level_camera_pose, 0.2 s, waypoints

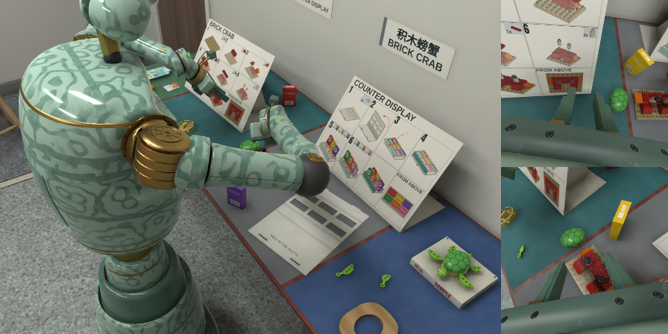R 43 834 1098, -9 76 64, 99 0 13, 60. L -98 799 1298, 62 74 26, 38 1 -93, 29. Base. Camera 956, 0 66 75, 100 0 0
R511708525491576564599500513060 L475700575562574526538501407029 B500500500

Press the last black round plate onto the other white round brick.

R512702516491576564599501513060
